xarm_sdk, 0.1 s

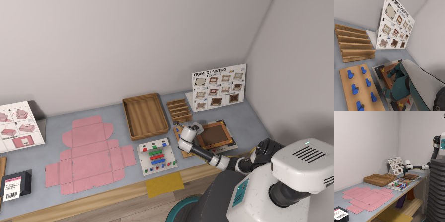R 351 -401 87, -1 -10 -100, -18 -98 10, 19, tips 15 22 124, 15 69 125, 6 44 74, -10 40 66, -21 39 60. Base. Camera 256 311 1292, 22 -53 -82, -89 -46 6
arm.set_servo_cartesian([350.7, -401.0, 86.9, 174.3, -0.3, -10.1])
arm.set_gripper_position(172)
arm.move_thumb(14.8, 22.0, 124.3)
arm.move_index(15.3, 69.3, 125.4)
arm.move_middle(6.4, 43.6, 74.3)
arm.move_ring(-9.7, 40.4, 66.0)
arm.move_little(-21.0, 38.7, 59.7)
base.move(0.0, 0.0, 0.0)

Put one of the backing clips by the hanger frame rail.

arm.set_servo_cartesian([381.1, -399.3, 68.0, 175.5, -0.2, -21.6])
arm.set_gripper_position(131)
arm.move_thumb(14.8, 24.0, 124.3)
arm.move_index(15.3, 66.3, 125.4)
arm.move_middle(6.5, 43.7, 74.6)
arm.move_ring(-9.8, 40.7, 65.3)
arm.move_little(-21.1, 38.9, 59.2)
base.move(-0.1, 0.0, 0.0)
